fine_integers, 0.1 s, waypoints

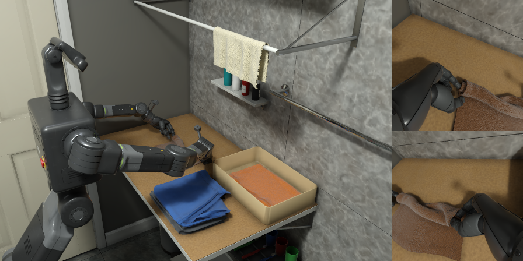R 592 128 832, -29 68 -67, 95 11 -29, 0, tips 25 44 122, 17 53 124, 7 45 63, -10 42 56, -22 42 51. L 590 385 832, 16 -75 -64, -86 -43 29, 10, tips 12 -29 124, 15 -64 125, 6 -44 74, -10 -41 64, -22 -40 58. Base. Camera -187 -1241 1806, 44 77 -46, 87 -50 -1
59170,12765,83194,-16566,-16491,-3891,0,2469,4433,12230,1660,5295,12408,687,4481,6307,-975,4247,5585,-2183,4189,5087,59010,38486,83247,20982,-11178,7116,1022,1194,-2899,12392,1501,-6434,12517,616,-4408,7434,-996,-4052,6423,-2168,-3954,5840,0,0,0

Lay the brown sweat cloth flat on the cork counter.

59199,12712,83141,-16565,-16499,-3891,0,1950,7071,10770,2238,2536,10838,683,4435,6301,-1003,4160,5647,-2147,4161,5113,59079,39602,83747,20967,-11123,7119,468,1510,-3629,12288,1606,-5854,12411,613,-4371,7408,-998,-4065,6422,-2143,-3961,5850,-32,-2,1
